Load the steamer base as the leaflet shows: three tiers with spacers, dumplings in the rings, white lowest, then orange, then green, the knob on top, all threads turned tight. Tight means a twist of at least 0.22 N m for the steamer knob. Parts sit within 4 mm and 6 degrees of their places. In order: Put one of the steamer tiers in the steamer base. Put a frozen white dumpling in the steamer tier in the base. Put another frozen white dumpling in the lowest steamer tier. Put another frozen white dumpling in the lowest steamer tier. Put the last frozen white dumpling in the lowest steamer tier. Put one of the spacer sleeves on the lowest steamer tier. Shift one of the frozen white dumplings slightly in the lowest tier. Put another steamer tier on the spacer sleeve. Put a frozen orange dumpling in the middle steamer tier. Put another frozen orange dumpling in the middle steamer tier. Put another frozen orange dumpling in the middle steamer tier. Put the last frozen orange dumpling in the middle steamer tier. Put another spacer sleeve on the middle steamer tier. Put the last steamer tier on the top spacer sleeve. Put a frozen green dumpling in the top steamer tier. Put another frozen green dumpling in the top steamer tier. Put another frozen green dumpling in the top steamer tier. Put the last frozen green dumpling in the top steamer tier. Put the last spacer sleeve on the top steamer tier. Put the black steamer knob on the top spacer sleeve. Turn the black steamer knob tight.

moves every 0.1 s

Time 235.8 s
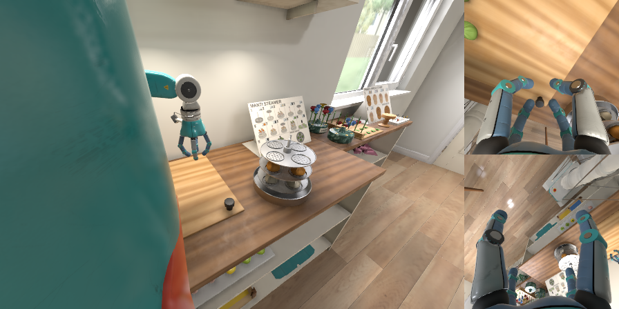C532 R583480256499600500449500586126t500427623i572500623m500572623r428500623e601458193 L466572368499600500479499598039t500526623i526500623m500474623r474500623e403503337 E560532

L452515479500485500500e466499465
L453515476500485500500
L454515473500484500500
L457516471500485500500
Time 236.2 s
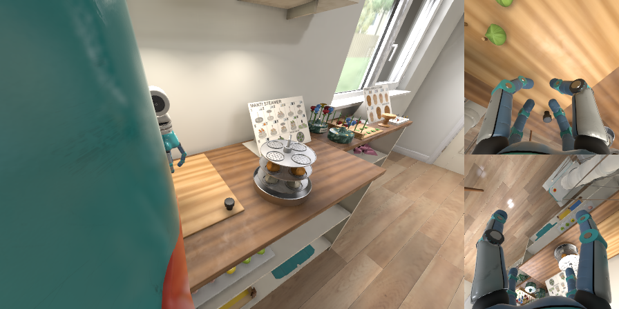C532 R583480256499600499449500586126t500427623i572500623m500572623r428500623e601458193 L446579358499600500457499590039t500526623i526500623m500474623r474500623e389502320 E560532

L459517469500485500500
L460519470500484499500
L461521472500485499500
L462524477500486500500
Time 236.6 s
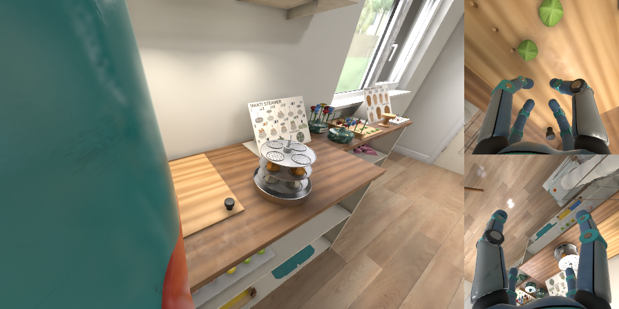C532 R583480256500600500449500586126t500427623i572500623m500572623r428500623e601458194 L429588345500600500438500578039t500526623i526500623m500474623r474500623e381501302 E560532

L465526482500486500500
L473522488500489500500
L481516493500493500500
L490509497500496500500
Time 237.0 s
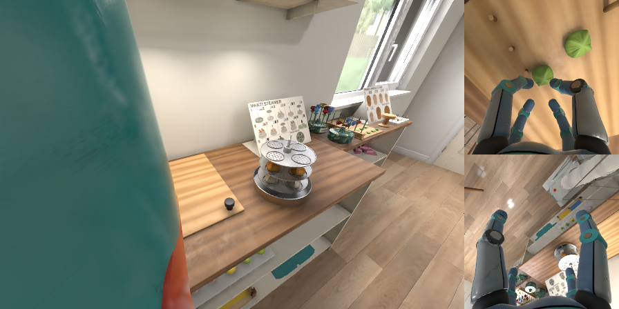C532 R583480256500600500449500586126t500427623i572500623m500572623r428500623e601458194 L416598339500600500426500567039t500526623i526500623m500474623r474500623e380504292 E560532

L496503499
hold
hold
hold
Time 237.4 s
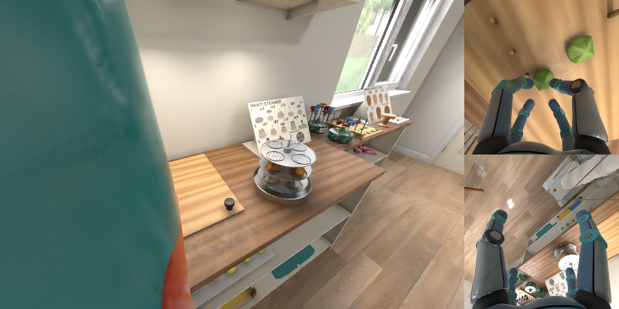C532 R583480256500600500449500586126t500427623i572500623m500572623r428500623e601458193 L415599339500600500425500566039t500526623i526500623m500474623r474500623e380504291 E560532

hold
hold
L501500501
hold
hold
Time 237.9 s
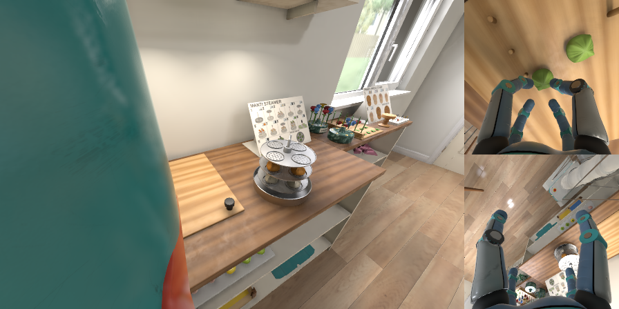C532 R583480256500600500449500586126t500427623i572500623m500572623r428500623e601458193 L416599339500600500425500566039t500526623i526500623m500474623r474500623e380505291 E560532

hold
L500509502t500508500i509500500m500492500r491500500
L501518504500501501500t500512500i513500500m500488500r487500500
L501521503
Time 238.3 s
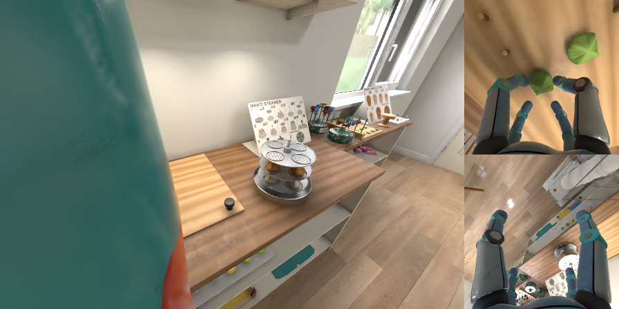C532 R583480256500600500449500586126t500427623i572500623m500572623r428500623e601458193 L416604341500600500425500566054t500535623i534500623m500467624r466500623e382508292 E560532

L500520501i507500500
L499518500
L500514500
L500508500
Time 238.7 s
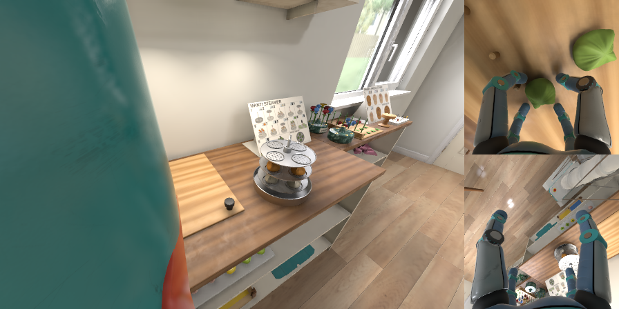C532 R583480256500600500449500586126t500427623i572500623m500572623r428500623e601458193 L416612341500600500425500566062t500538623i538500623m500462623r461500623e385513293 E560532

hold
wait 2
Lt500495500i495500500m500505500r505500500
hold
Lt500495500i495500500m500505500r505500500
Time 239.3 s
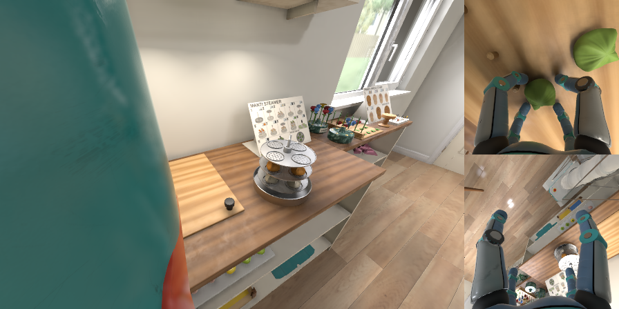C532 R583480256500600500449500586126t500427623i572500623m500572623r428500623e601458193 L416612341499600500425499566056t500535623i535500623m500465623r464500623e385514293 E560532

Lt500495500i495500500m500506500r506500500
Lt500495500i495500500m500506500r506500500
Lt500495500i495500500m500506500r506500500
Lt500495500i495500500m500506500r506500500
